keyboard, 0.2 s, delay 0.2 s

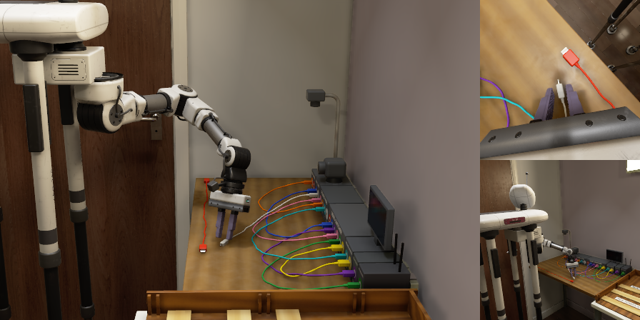R -39 696 1603, -16 94 -31, -89 0 46, 24. Base. Camera 728, 0 28 96, 100 -1 0

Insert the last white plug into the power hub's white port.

> f3
